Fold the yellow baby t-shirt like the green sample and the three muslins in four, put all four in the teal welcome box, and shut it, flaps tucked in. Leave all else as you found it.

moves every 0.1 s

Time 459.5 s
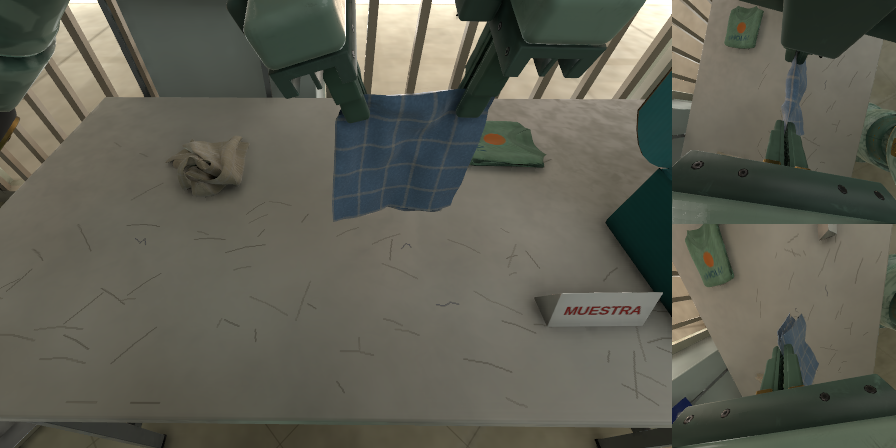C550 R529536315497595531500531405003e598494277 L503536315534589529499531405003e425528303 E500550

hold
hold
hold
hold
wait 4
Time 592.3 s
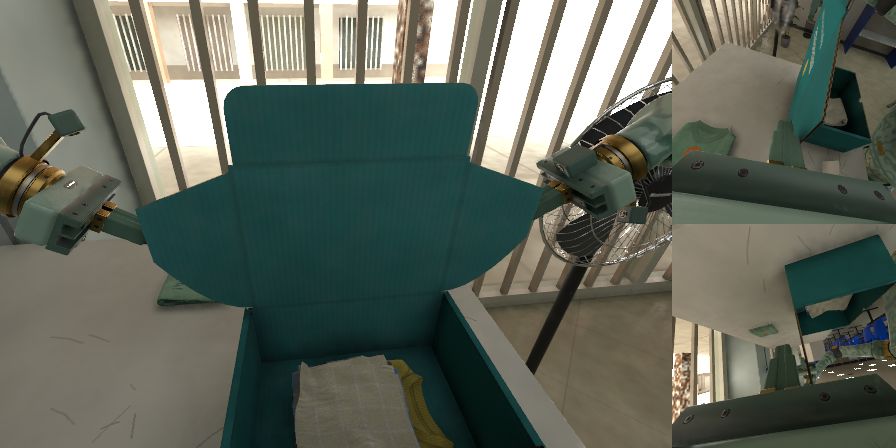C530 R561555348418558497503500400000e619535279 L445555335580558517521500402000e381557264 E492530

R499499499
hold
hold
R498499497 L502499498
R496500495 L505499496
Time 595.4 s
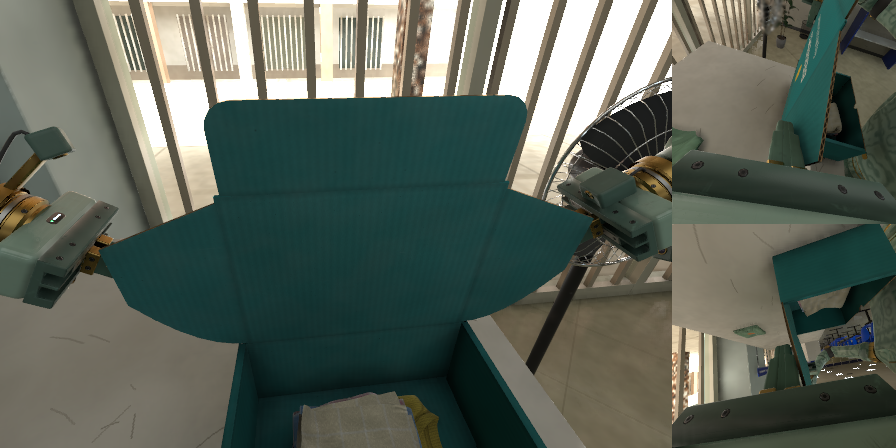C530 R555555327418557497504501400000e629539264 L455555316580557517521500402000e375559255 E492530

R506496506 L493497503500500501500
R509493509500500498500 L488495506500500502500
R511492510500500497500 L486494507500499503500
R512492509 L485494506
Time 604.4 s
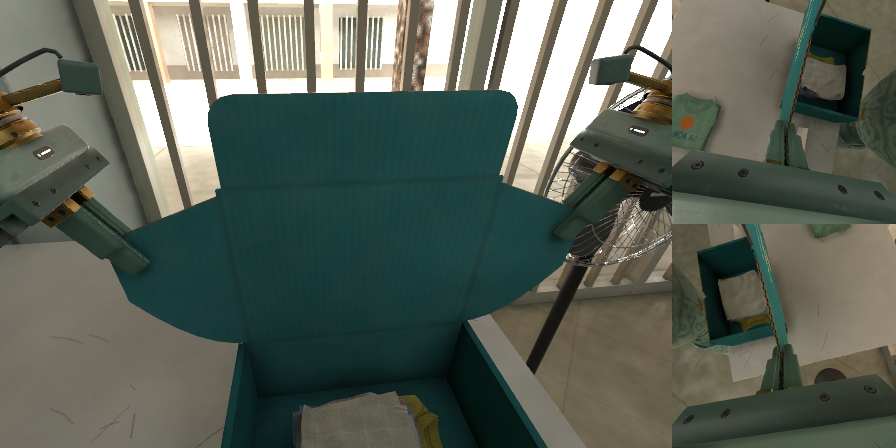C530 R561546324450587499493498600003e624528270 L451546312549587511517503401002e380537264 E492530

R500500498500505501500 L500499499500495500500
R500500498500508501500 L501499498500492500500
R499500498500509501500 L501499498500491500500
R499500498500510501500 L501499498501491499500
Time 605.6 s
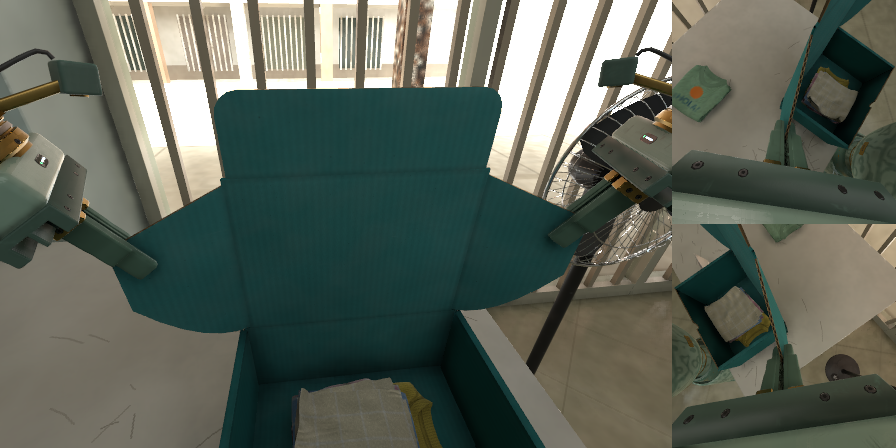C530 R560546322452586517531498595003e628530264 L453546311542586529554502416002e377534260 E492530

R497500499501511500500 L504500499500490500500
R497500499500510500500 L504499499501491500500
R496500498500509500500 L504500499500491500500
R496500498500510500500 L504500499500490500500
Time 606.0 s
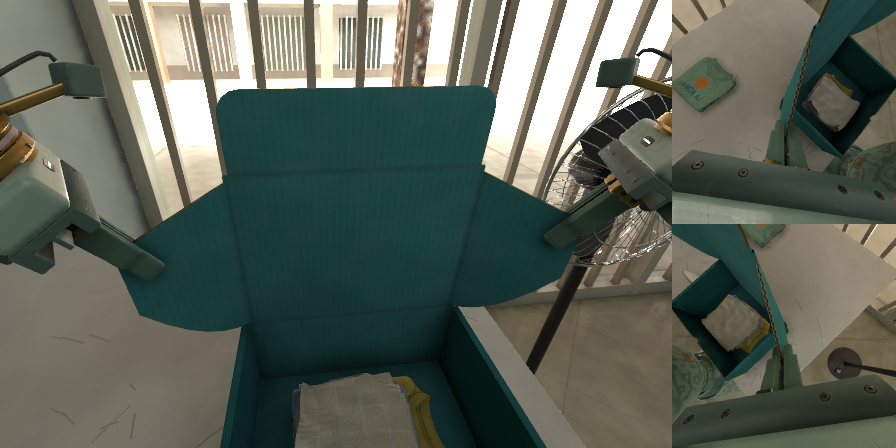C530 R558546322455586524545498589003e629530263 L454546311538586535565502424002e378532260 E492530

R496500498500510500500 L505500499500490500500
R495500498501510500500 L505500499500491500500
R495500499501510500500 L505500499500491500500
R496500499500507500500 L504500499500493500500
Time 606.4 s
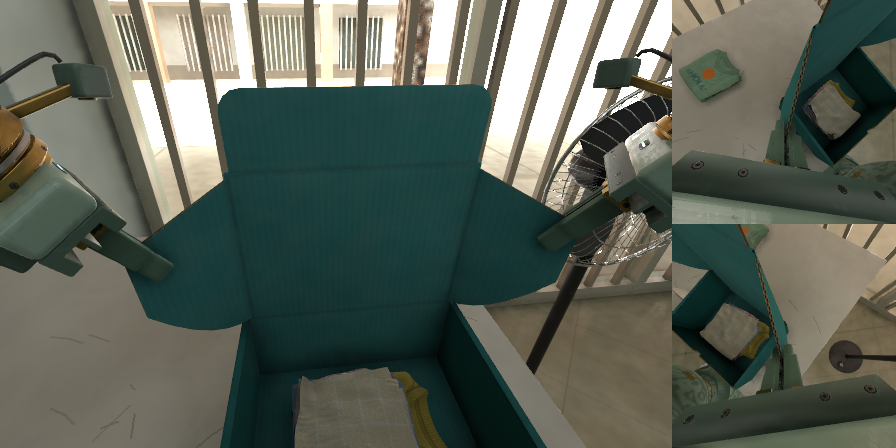C530 R556546321459586531558498581003e629530262 L456546310532586540576502435002e379529261 E492530

R497500499500505500500 L503500499500495500500
hold
hold
hold
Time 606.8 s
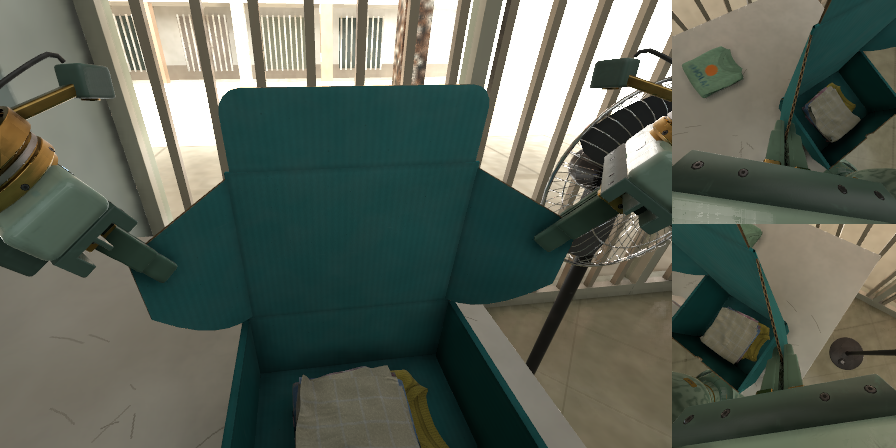C530 R556547321460586533562499579003e629530263 L457546310531586541579502438002e379528261 E492530

hold
R498500499500502500500 L502500499500497500500
R497500498500505500500 L504500499500494500500
R496500497501507500500 L505500499500492500500
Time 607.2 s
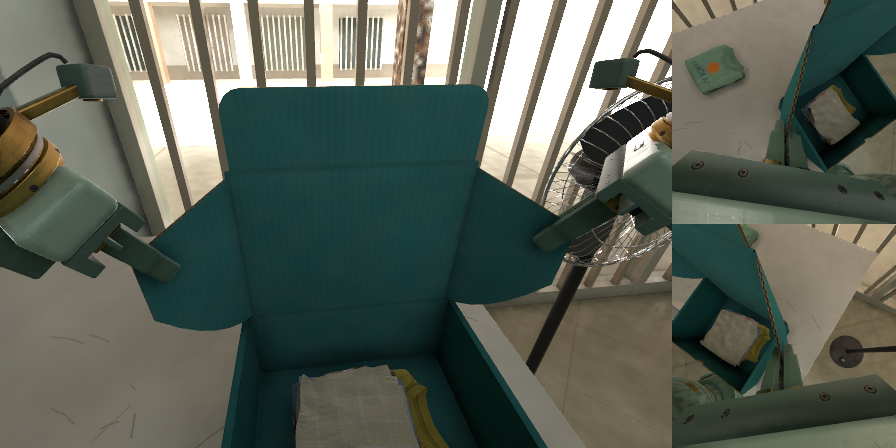C530 R555547320462586535566499575003e628530263 L458546310528586543582502443002e380527262 E492530

R495500497501508500500 L506500499500491500500
R494500497501509500500 L507500498500490500500
R493500497500509500500 L507500498500490500500
R494500498500508500500 L507500499500490500500
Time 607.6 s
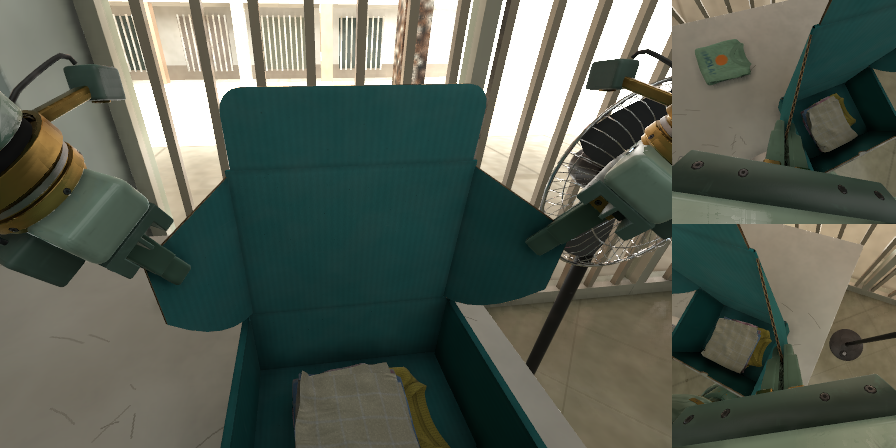C530 R553547319467586540576499566003e628529264 L461546309521586547590501457002e383522263 E492530

R494500498501508500500 L507501500500490500500
R494500498501508500500 L508501499501490500500
R494499499501507500500 L508501499500490500500
R494499499500507500500 L508500500500490500500
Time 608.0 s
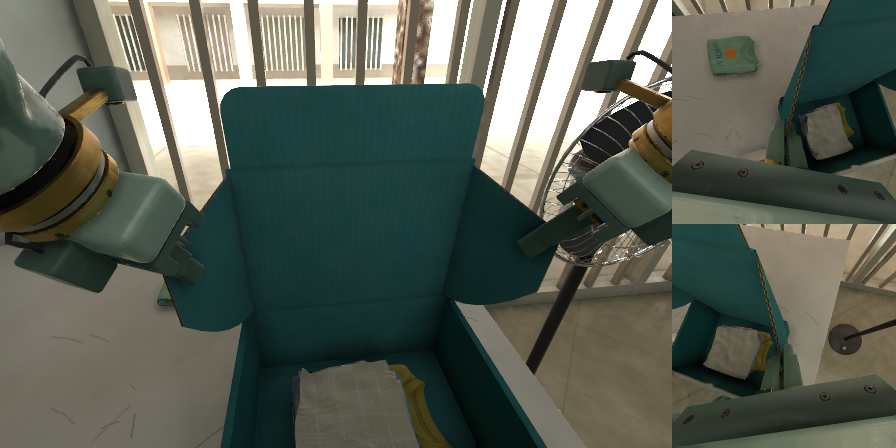C530 R550547319472585544583499556003e626527266 L464546309514585550596501472002e387516265 E492530

R494499499500506500500 L507500500500490500500e512491507
R494499498500506500500 L507501500500490500500e513491507
R494499498500506500500 L508501500500490500500
R495499498500506500500 L508501500500490500500
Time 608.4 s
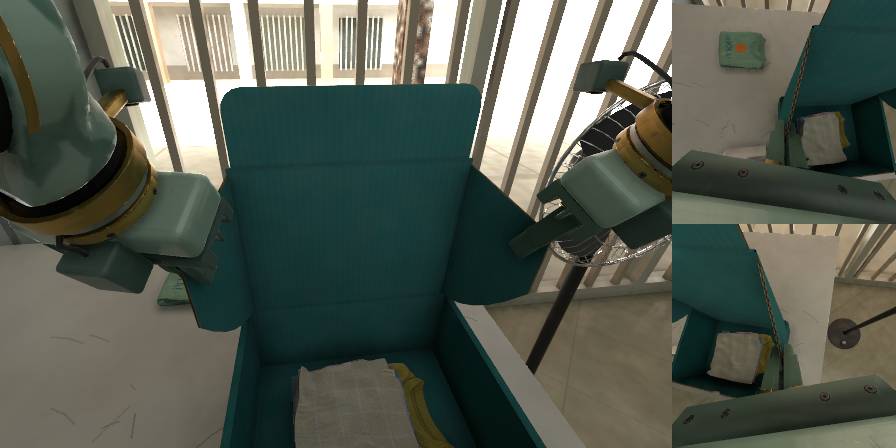C530 R548547318476585546589499547003e624525268 L467547309506585552599501488002e393511268 E492530

R495500499501506500500 L508501501500490500500
R495500499501506500500 L508501502500490500500
R495499499500505500500 L508501501500491500500
R496499499500504500500 L508501501500491500500
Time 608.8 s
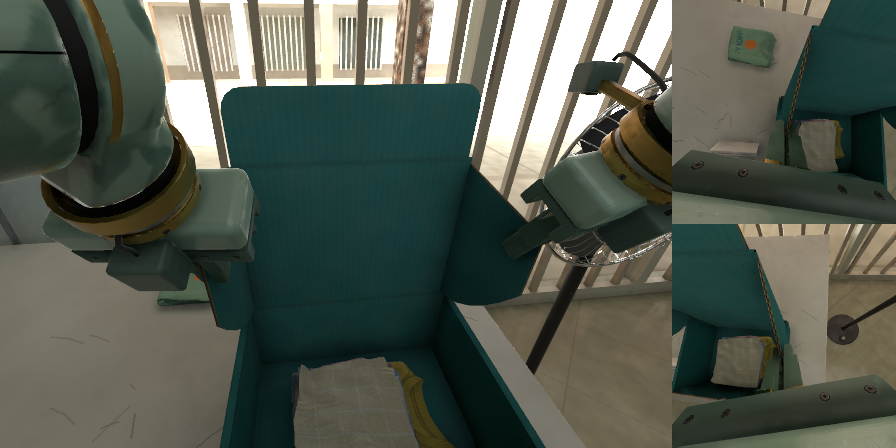C530 R546547318481585549592499538003e622523271 L470547310498585552600500504002e400505269 E492530

R496499499500504500500 L508501501500490500500
R496499499500504500500e496494503 L508501501500490500500
R496499498500504500500e496493502 L508501501500490500500
R496499498500504500500 L508501501500490500500
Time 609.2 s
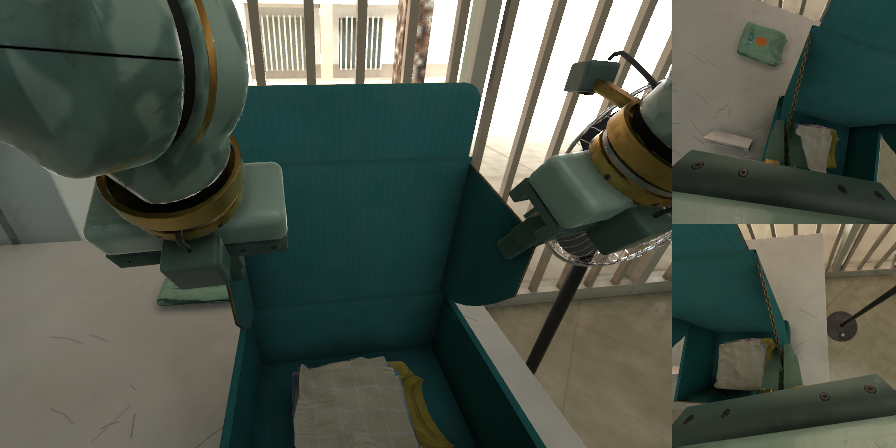C530 R545547317484585550595500532003e621521272 L474546310490585551598500520002e407499269 E492530

R497499498500503500500 L508501502500491500500
R497499499500503500500 L508501502500491500500
R497499499500502500500 L508501502501490500500
R497499499500502500500 L508501502501490500500
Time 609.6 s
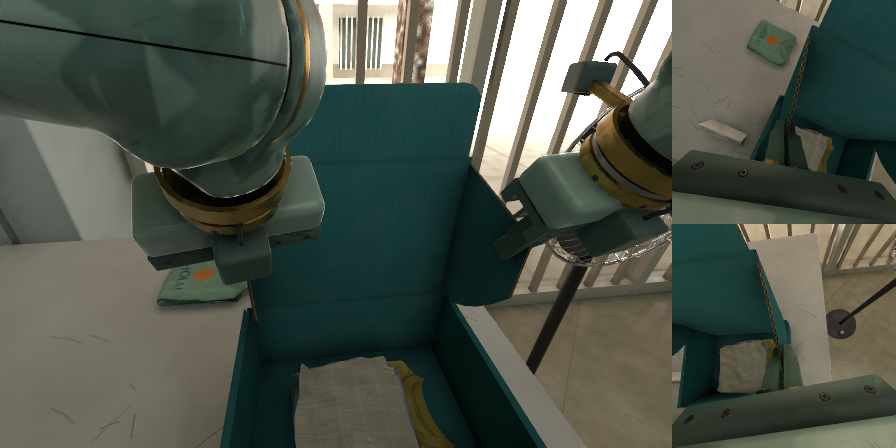C530 R544547317486585551596500527003e619519273 L477546311482585549593499536002e416494269 E492530

R497499498500502500500 L508500503500491500500
R497499499500502500500 L508500504500491500500
R497499499500502500500 L507501503501491500500
L506501503501493500500
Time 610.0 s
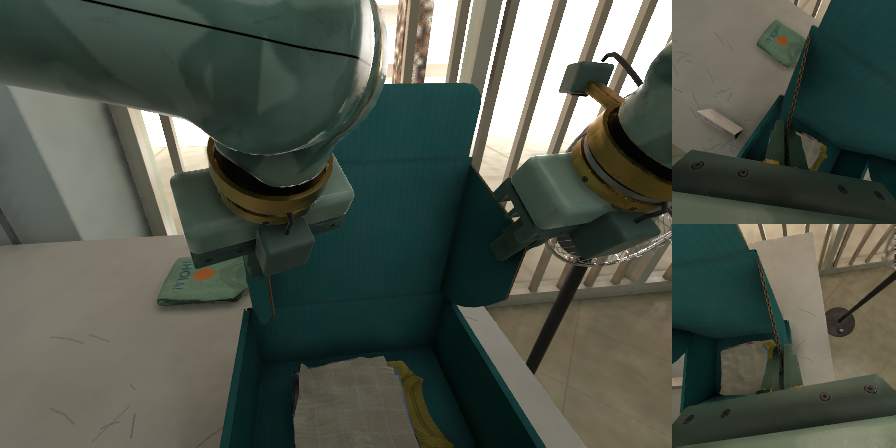C530 R543547317488585551597500522003e618518274 L480546312475585546587499549002e424491269 E492530

R499499499500500500500 L504500502500495500500
hold
L501500500
R499499500
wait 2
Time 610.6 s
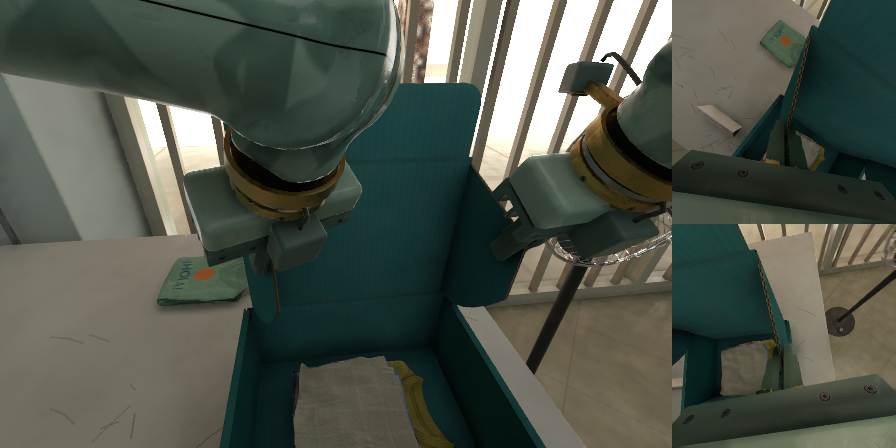C530 R543547317488585551598500522003e617518275 L481546313474585545585499552002e426490268 E492530

R498499499500501500500 L500501499500503500500
R496499499500503500500 L498501498500505500500
R495499499500505500500 L497501497500507500500
R494499499500506500500 L496501497500508500500e487508504
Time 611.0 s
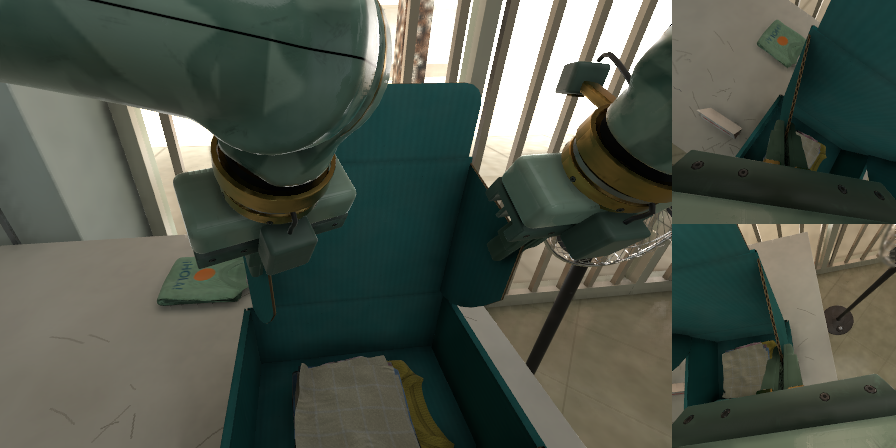C530 R542547317491585552599500517003e616516276 L480546312476585546588499547002e424490268 E492530

R493499499500506500500 L496501497500509501500
R493499498499506500500 L495501497500509501500
R494498498499505500500 L496501498500507500500
R496499499499503500500 L498501498500505500500
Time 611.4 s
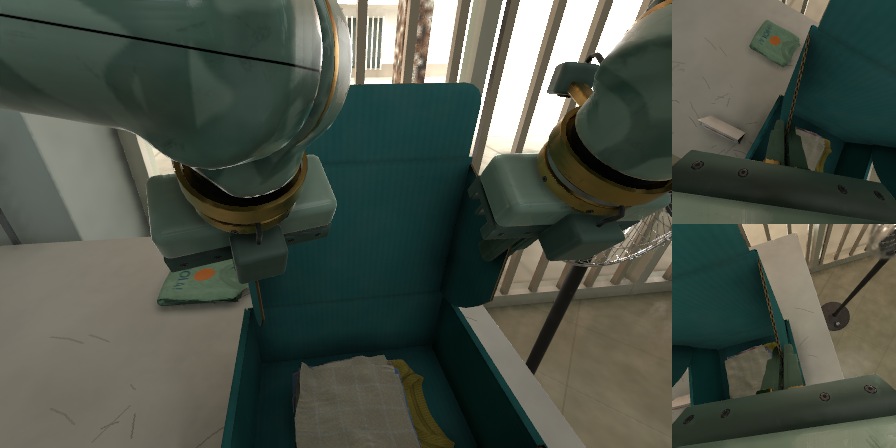C530 R540547316497585553600500506003e612513279 L478547311481585549593499538002e418493269 E492530

hold
hold
R499499499
hold
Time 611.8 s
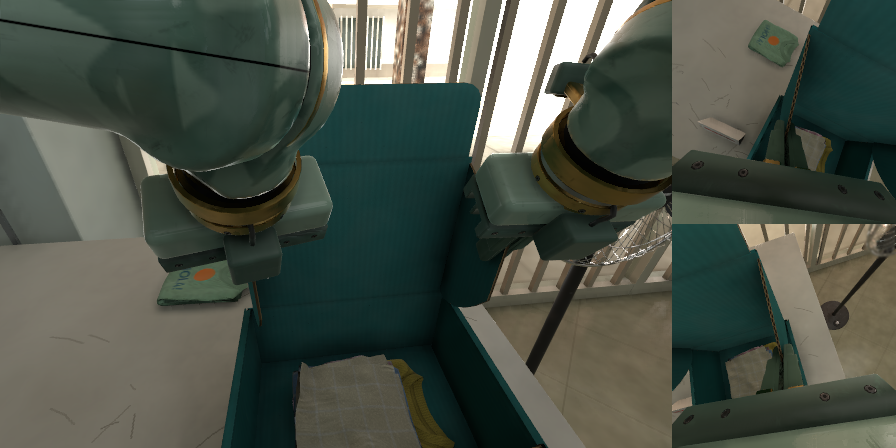C530 R539547317497585553600500505003e611513279 L478547311482585549593499537002e417494269 E492530

hold
hold
R498499499499500500500 L500500499499503501500
R497499499499502500500 L498499499499505501500
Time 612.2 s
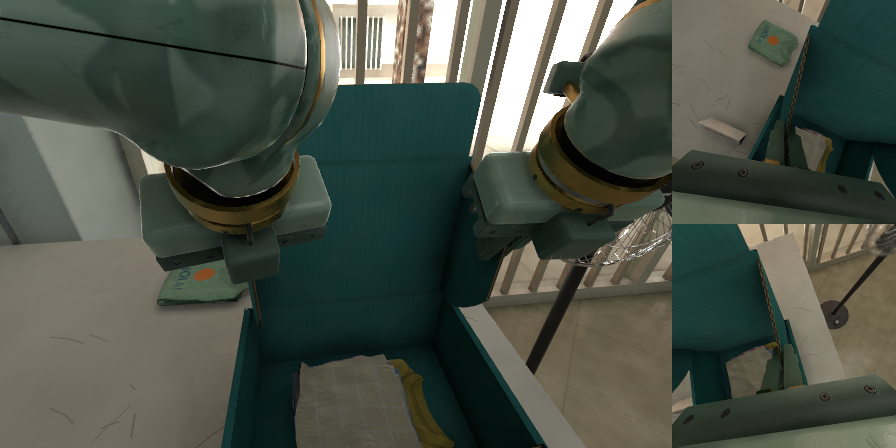C530 R539547317498585552600500503003e610513280 L477547311482585549594499535002e417494269 E492530

R495499499499503500500 L497499499500507500500
R494499498500504500500 L496499498500507500500
R493499498500505500500 L496499498500507501500
R494499499499505500500 L496500498500508501500
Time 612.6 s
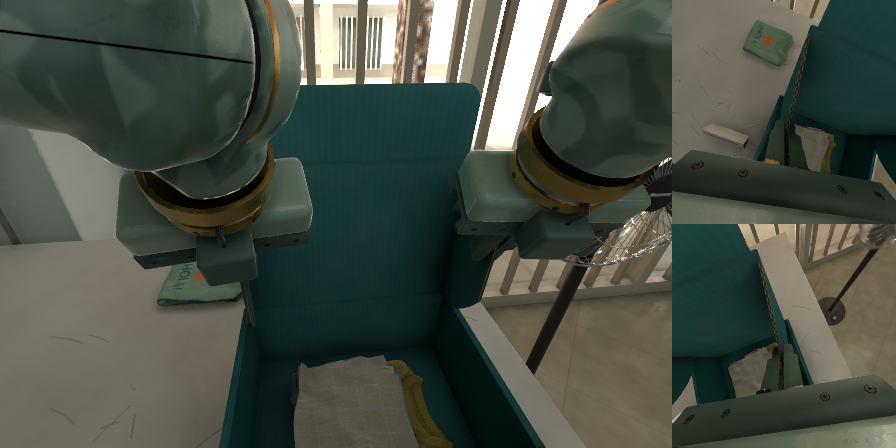C530 R537547316503585552600500495003e607510282 L475546310486585550596500527002e413496269 E492530

R495499500499503500500 L497500498500507500500
R496499499500501500500 L499500498500505500500
L500500499
hold
hold
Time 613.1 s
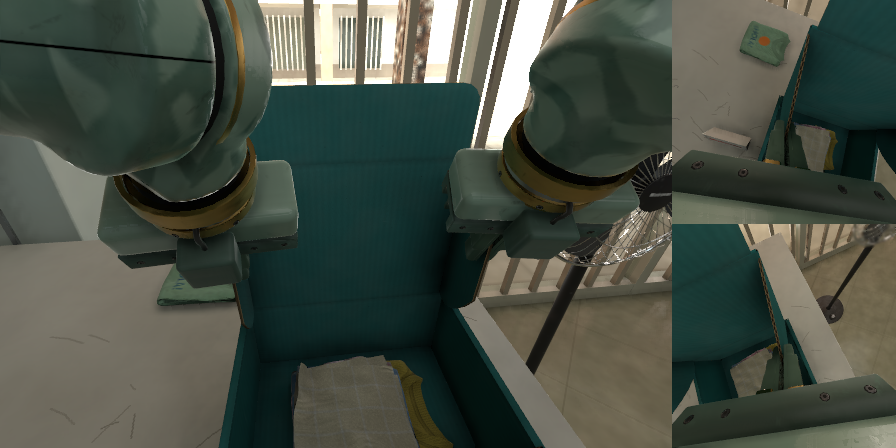C530 R536547316505585552600500491003e605509283 L474546310489585551597500522002e410497269 E492530

hold
R497499499500501500500 L501500499500502500500
R495499500500503501500 L500500499500503500500
R494499500500505501500 L499500499500504500500
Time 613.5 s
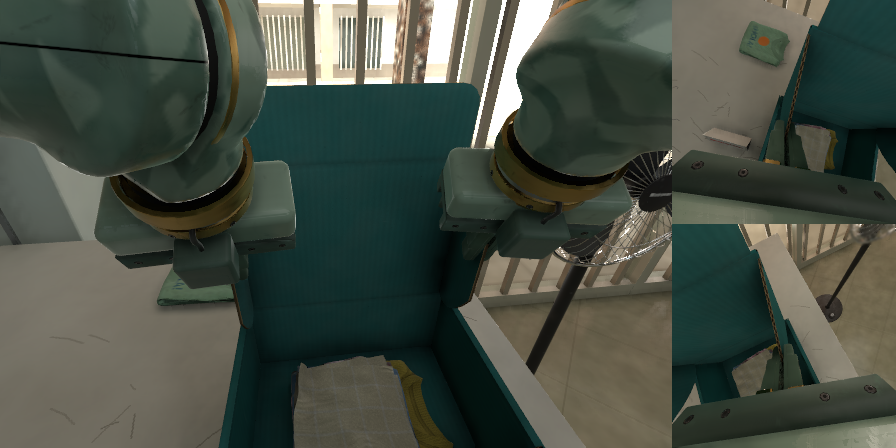C530 R535547317507585552599501487003e603508284 L474546310489585551598500521002e409498269 E492530

R493499501500506500500 L499500499500505501500
R492499501500507500500 L499501499499505500500
R492499501500507501500 L499501499500505500500
R492500500500507501500 L499501498500505500500
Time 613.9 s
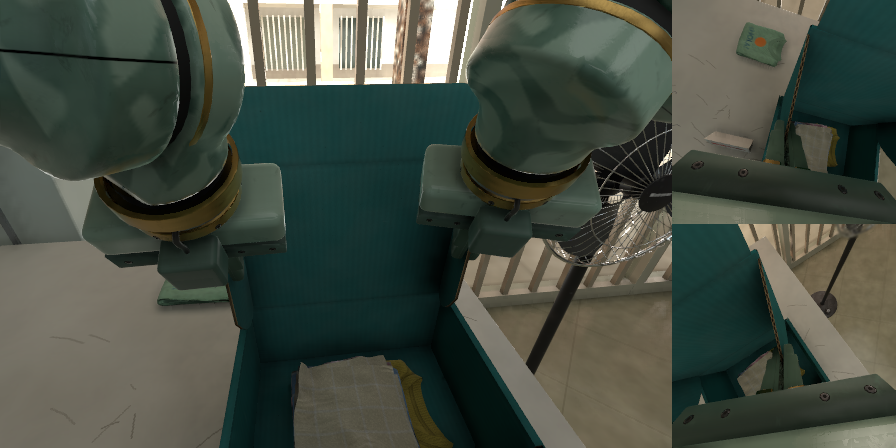C530 R533547317513585550597501474003e598506286 L473547310492585552599500516002e407499269 E492530

R492500500500506501500 L499501499499505500500
R493499500500505501500 L499501499499505500500
R495499501500503500500 L500501499499504500500
hold
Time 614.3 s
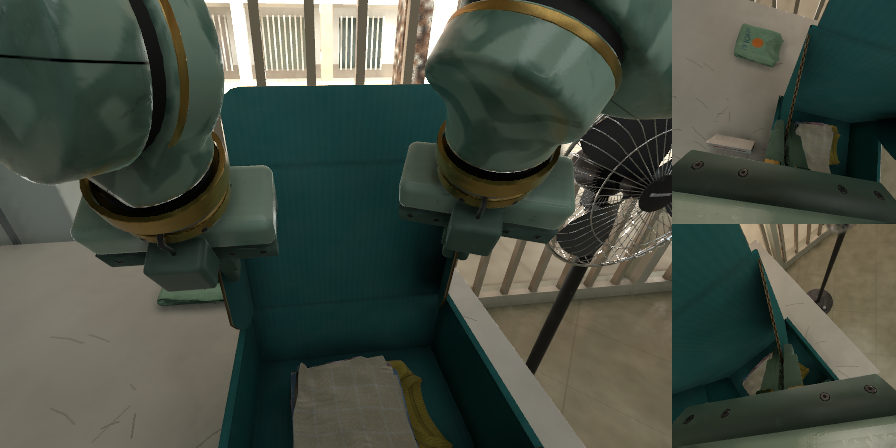C530 R531547318517585549594501465003e593504288 L472547310493585552599500512003e405500269 E492530

R498499500
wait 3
R499499499500497501510
R500499499500495501511
R502499498500494500500
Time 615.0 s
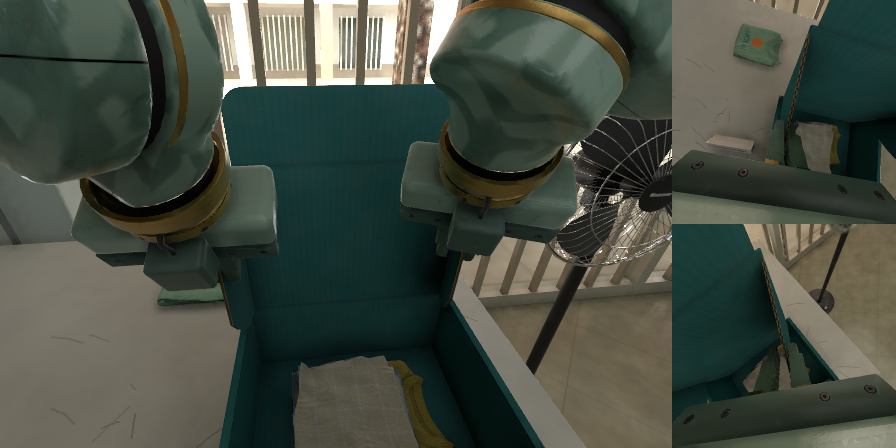C530 R531547317515585550595502468014e594505288 L473547310494585552599500512002e405501269 E492530

R504499498500493500509
R505499499500493500500
R505500499500494500508
R504500499500494500500
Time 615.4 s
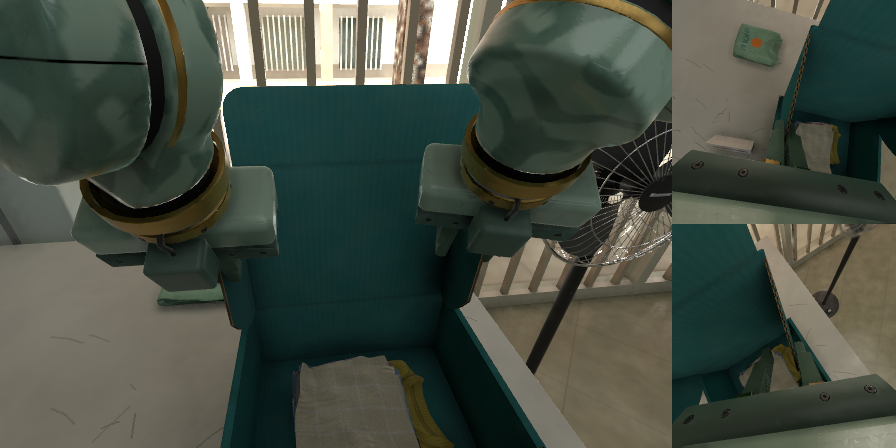C530 R533547317511585551597501477031e598506286 L473547310494585552599500512002e405501269 E492530

R504500499500493500505
R505500499500494500500
R505500499500494500506
R505500499500494500500
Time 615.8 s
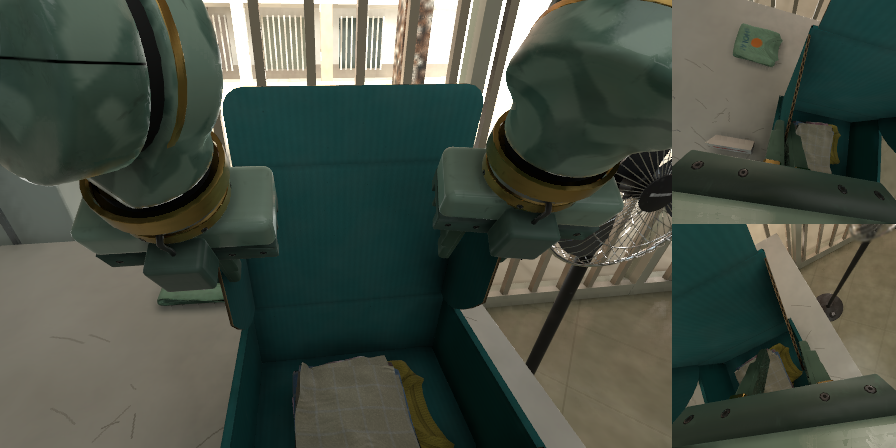C530 R534547317506585552599501487043e603509284 L473547310494585552599500512002e405501269 E492530

R505499499500494500505
R505499500500493499500
R505500500500494499500
R504500499500496500500
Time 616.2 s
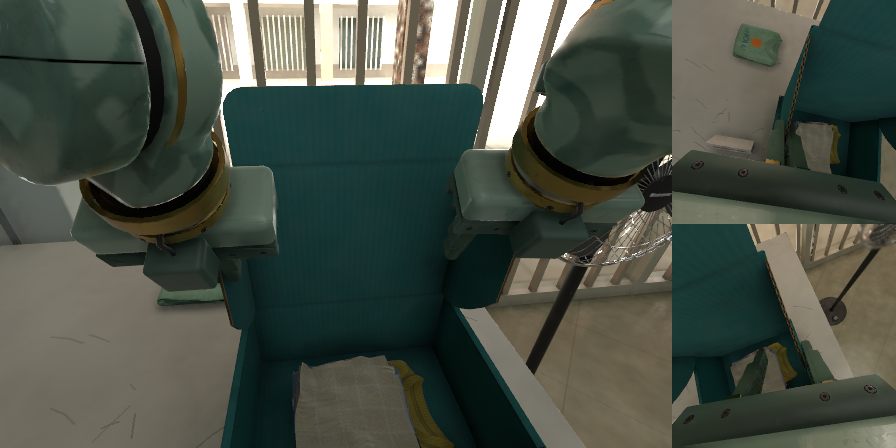C530 R536547317502585552600501496048e607511282 L473547310494585552599500512002e405501269 E492530

R502500499500497500500
R501500500500498500500
R500499500500499500503
hold
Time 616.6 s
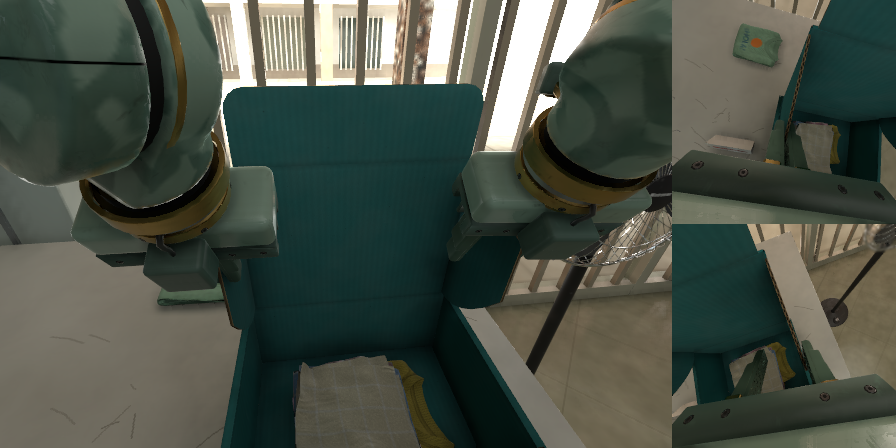C530 R537547316499585552600501500051e608512281 L473547310494585552599500511002e405501269 E492530

hold
hold
hold
R501500500500501500524
R502500500500502500540
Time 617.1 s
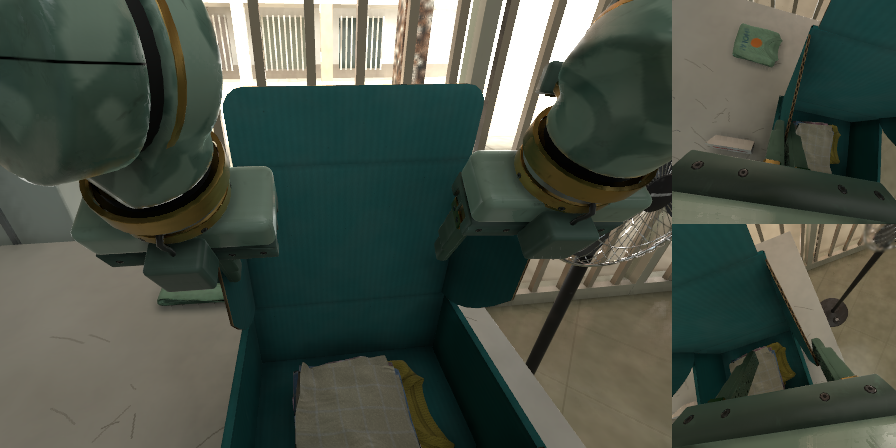C530 R537547317500585552600501499088e608512281 L473547310494585552599500511002e405501269 E492530

R502500499500501500525
R501500499500501500500
hold
hold
hold
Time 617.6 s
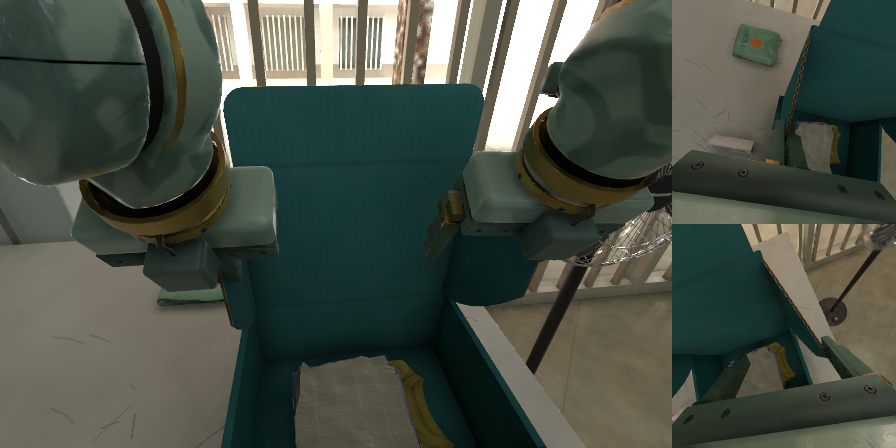C530 R538547316501585552600501498100e608511281 L473547310494585552599500511002e405501269 E492530

R500500501 L500501501 B499499500
R499500504 L499501504 B496499500
R498500507 L498501506 B493499500
R496499508 L497501507 B491498500
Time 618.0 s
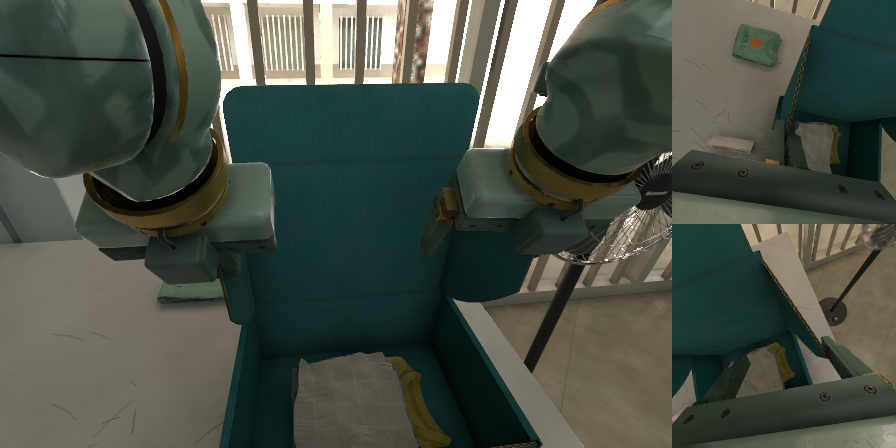C530 R537547319501585552600501498100e607512282 L472547312494585552599500511002e404502270 E492530

R497499507 L497501507 B491498500
R498499505 L499500505 B493498500
L499500503
R500500501
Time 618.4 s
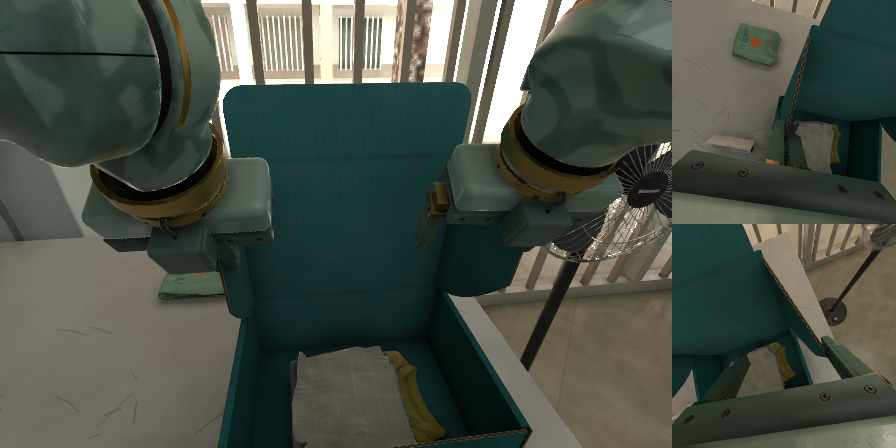C530 R536547321501585552600501498100e606512283 L471547314494585552599500511002e404503270 E492530

R500500502 L500501501 B499500500
R499500502 L500501501
R499500501 L499501502 B498499500
R499500502 L499501503 B497499500
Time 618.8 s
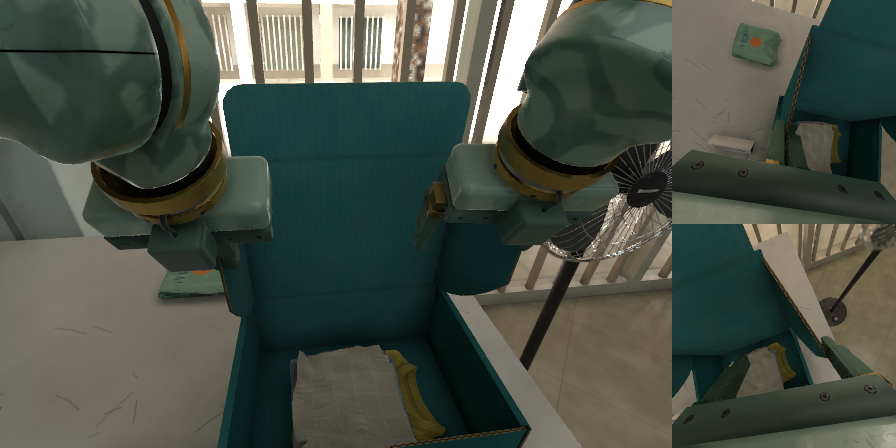C530 R536547321501585552600501498100e606512283 L471547315494585552599500511002e404503270 E492530

R499499503 L499501503 B497499500
R498499503 L499501503 B496499500
R498500504 L498501504 B496499500
R498500504 L498501504e499507504 B495499500
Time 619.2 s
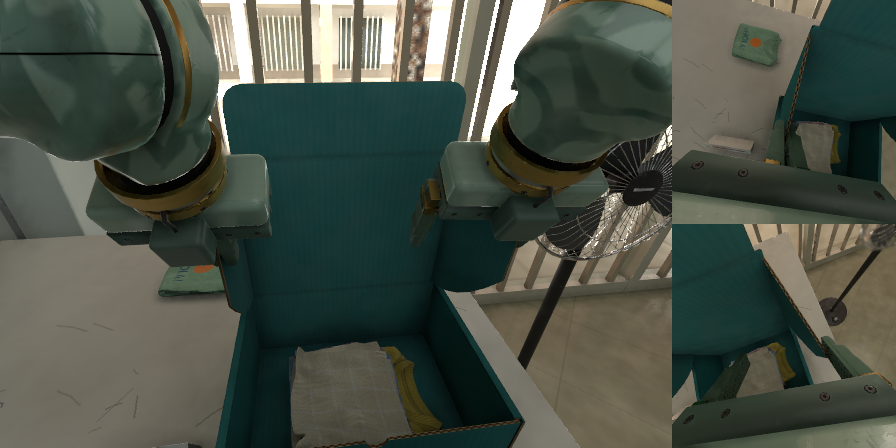C530 R535547323501585552600501498100e605512284 L470547316494585552599500511002e403504271 E492530

R498500506 L498500506 B494499500
R498499505 L498501506 B494499500
R498499505 L498500506 B494499500
R497500507 L497501506 B493498500
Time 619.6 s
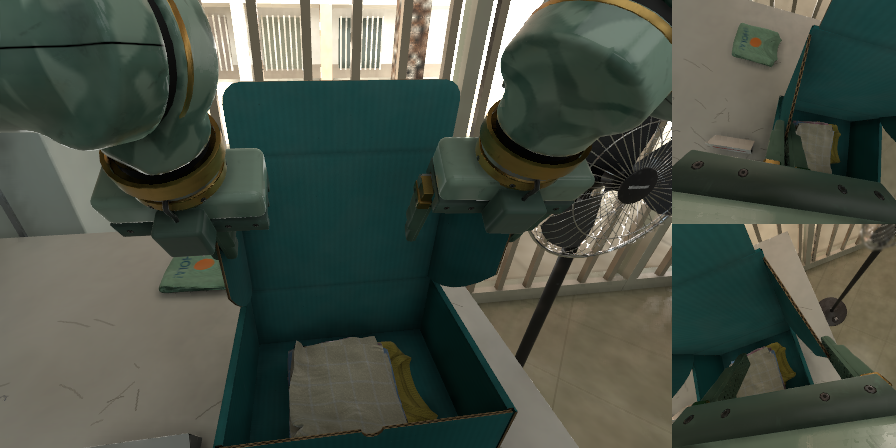C530 R534547326501585552600501498100e604512285 L469546319494585552599500511002e403506272 E492530

R497500507 L497501507 B492498500
R497499507 L497501507 B492498500
R497499508 L497500508 B492498500
R497500508 L497500508 B492498500
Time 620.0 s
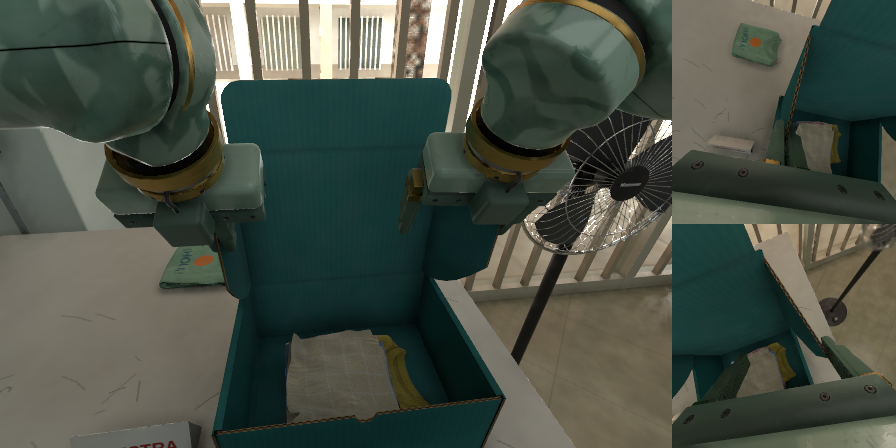C530 R533547329501585552600501498100e602512287 L468546322494585552599500511002e403507273 E492530

R497500508 L497500508 B491498500
R496500508 L497500509 B490498500
R496500508 L497500509 B490498500
R496499509 L497500509 B490497500
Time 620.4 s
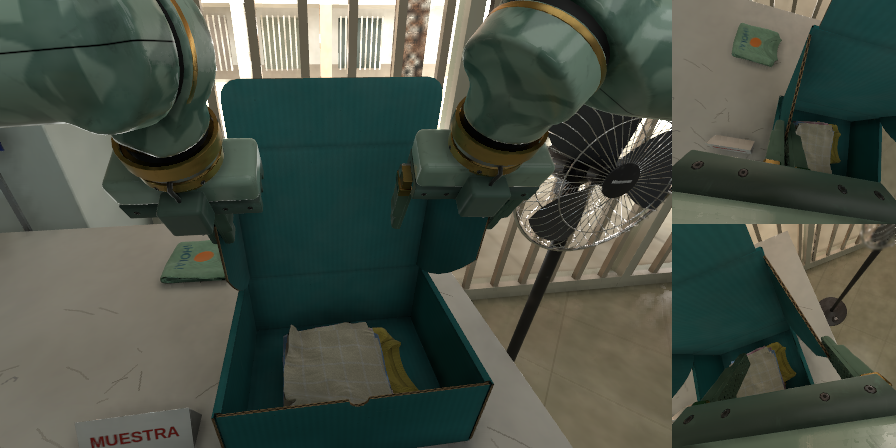C530 R531547333501585552600501498100e600512289 L466547327494585552599500511002e402509274 E492530

R496499510500500500500 L496500509 B490497500
R497499510 L497500509 B490498500
R496499509 L496500510 B490498500
R496500509 L496500510 B490497500
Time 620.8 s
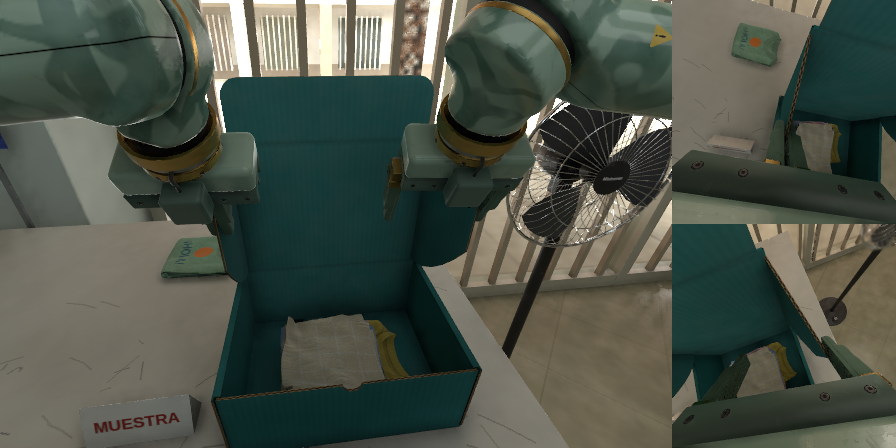C530 R530547338501585552600500498100e598512290 L465547331494585552599500511002e402511275 E492530

R496500510 L496500510 B489497500
R496500510 L497500510 B489498500
R496499509 L496500509 B490498500
R496499510 L496500510 B490497500
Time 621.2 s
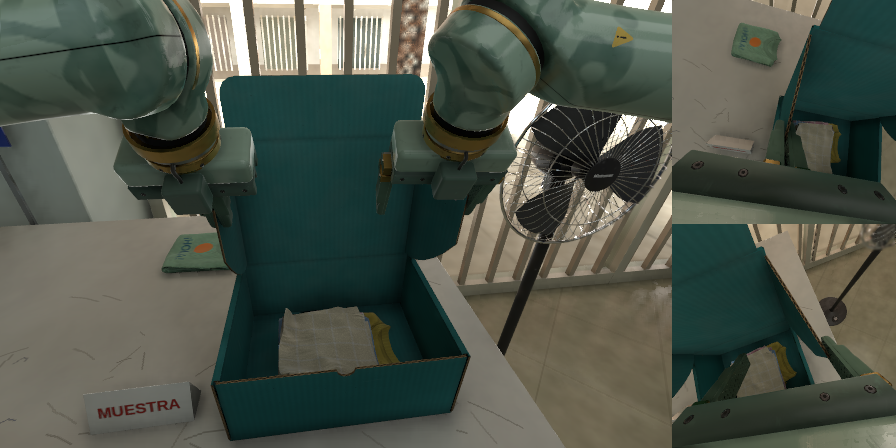C530 R528547342501585552600500498100e595512292 L463547335494586551599500511002e403512276 E492530

R496500510 L496500510500500500500 B489497500
R496500509e495498502 L497500510 B489498500
R496499509 L496500509 B490498500
R496499509 L496500509 B490497500
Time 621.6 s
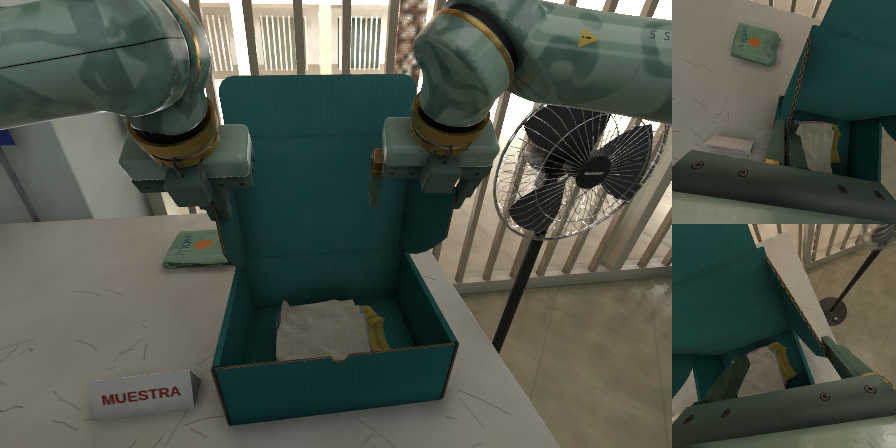C530 R526547347501585552600500498100e592512293 L461547340494585552599500511002e403514277 E492530

R496500509 L497500509 B490497500
R497500509 L498500509 B490498500
R496499508 L497500508 B491498500
R496499508 L497500508 B491498500
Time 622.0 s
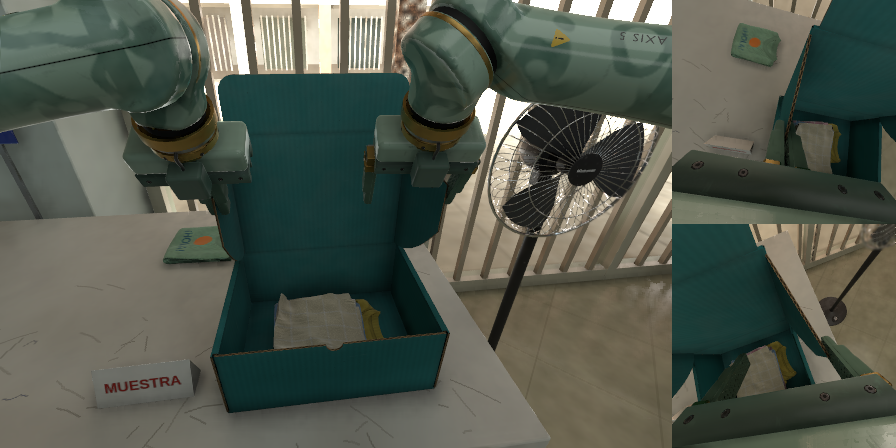C530 R524547351501586552600500498100e590512295 L460547344494585552599500511002e403516278 E492530

R497499508 L497499508 B491498500
R497500507 L497500507 B492498500
R497500507 L497499507 B492498500
R497500507 L498499507 B492498500
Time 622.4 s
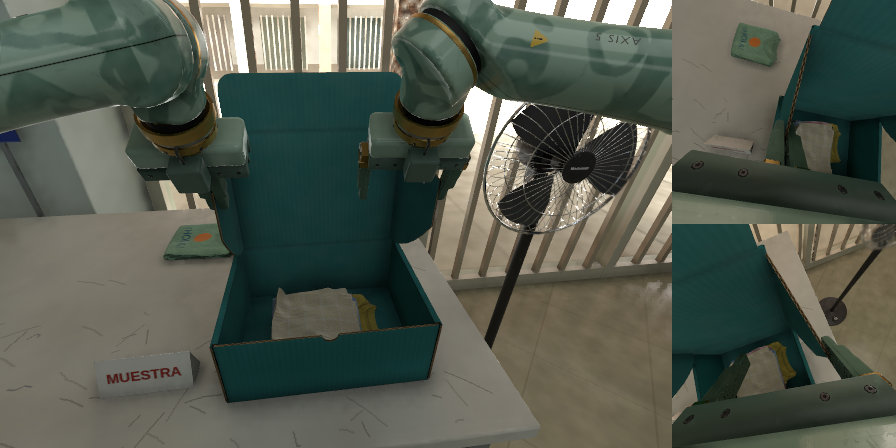C530 R523547354501585552600500498100e587512296 L458547347494586551599500511002e404517278 E492530

R498499506 L498500506 B493498500
R498499505 L498500506 B494499500
R498500505 L498499505 B494499500
R497500505 L498499505 B494498500
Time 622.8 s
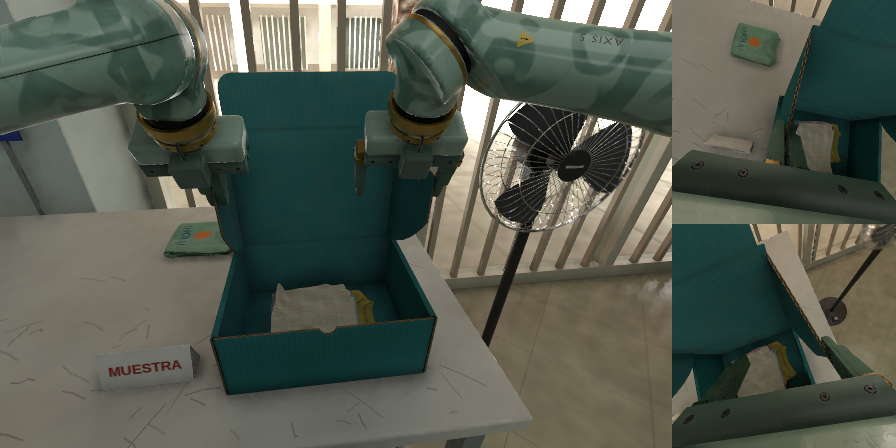C530 R522547357501585552600500498100e585513297 L457547350494586551599500511002e405517279 E492530

R498499504 L498499504 B495498500
R499499504 L499500503 B495499500
R498499503 L499500503 B496500500
R498499502 L499499502 B497499500
